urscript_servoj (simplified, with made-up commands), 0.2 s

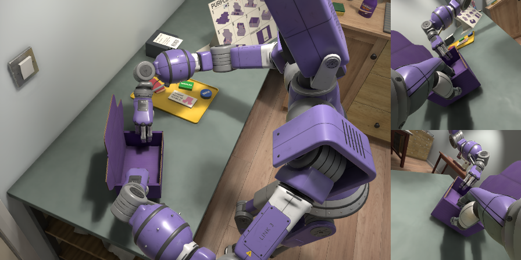R joints 70 32 -55 73 103 -75 -76, 489 -71 63, -4 20 -98, -17 96 21, 5, tips 17 39 123, 23 59 124, 6 59 124, -10 43 56. L joints 52 48 -42 96 96 -63 -58, 452 140 64, 3 -20 -98, -17 96 -21, 5, tips 17 -38 123, 24 -57 125, 6 -58 124, -10 -44 56. Torso joints 487. Base. Camera 281 682 994, 4 -66 -75, -99 -15 8
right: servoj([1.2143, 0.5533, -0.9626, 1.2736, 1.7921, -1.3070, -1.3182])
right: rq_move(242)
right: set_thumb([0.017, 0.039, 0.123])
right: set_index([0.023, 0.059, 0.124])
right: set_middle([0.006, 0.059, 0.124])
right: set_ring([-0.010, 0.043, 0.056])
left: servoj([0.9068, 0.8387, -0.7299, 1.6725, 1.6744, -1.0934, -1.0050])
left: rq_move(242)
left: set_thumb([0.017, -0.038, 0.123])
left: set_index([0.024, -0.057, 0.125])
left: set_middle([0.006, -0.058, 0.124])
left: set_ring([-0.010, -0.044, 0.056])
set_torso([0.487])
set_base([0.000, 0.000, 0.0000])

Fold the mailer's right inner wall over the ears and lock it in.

right: servoj([1.1801, 0.6204, -0.9332, 1.3012, 1.8090, -1.3108, -1.3387])
right: rq_move(255)
right: set_thumb([0.017, 0.054, 0.117])
right: set_index([0.022, 0.052, 0.122])
right: set_middle([0.005, 0.052, 0.121])
left: servoj([0.9349, 0.7715, -0.7667, 1.6644, 1.6243, -1.0942, -0.9721])
left: rq_move(255)
left: set_thumb([0.019, -0.054, 0.117])
left: set_index([0.022, -0.049, 0.122])
left: set_middle([0.006, -0.050, 0.120])
left: set_ring([-0.010, -0.043, 0.056])
set_base([0.000, 0.000, -0.0001])
